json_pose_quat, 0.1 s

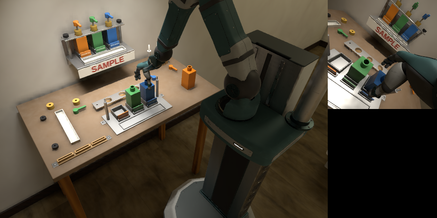R 131 -476 987, 7 0 -100, 1 -100 0, 84, tips 15 -3 124, 22 96 125, 4 96 125. Base. Camera 672 361 1720, -46 -58 -67, -79 61 2
{"arm": {"position": [0.131, -0.476, 0.987], "rotation": [0.002, -0.999, -0.005, -0.037], "gripper": 0.084, "thumb": [0.015, -0.003, 0.124], "index": [0.022, 0.096, 0.125], "middle": [0.004, 0.096, 0.125]}, "base": [0.000, 0.000, 0.000]}

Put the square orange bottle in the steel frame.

{"arm": {"rotation": [0.001, -0.999, -0.004, -0.036], "index": [0.021, 0.096, 0.125]}, "base": [-0.006, 0.000, 0.000]}
